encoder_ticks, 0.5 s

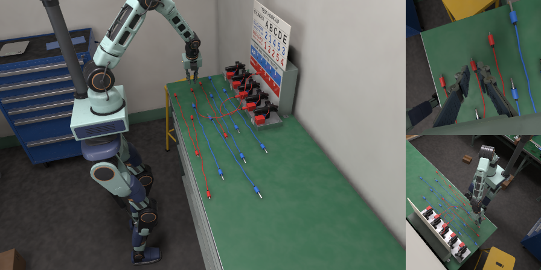R joints -14 39 16 107 17 28 -79, 455 306 938, -1 34 -94, 100 0 -1, 20. Torso joints 428. Base. Camera 218 -1159 1772, 14 76 -64, 97 -23 -6
1893,2487,2231,3267,2244,2368,1147,20,428,0,0,2048

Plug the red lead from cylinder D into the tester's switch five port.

1894,2513,2240,3261,2237,2353,1129,20,428,0,0,2048
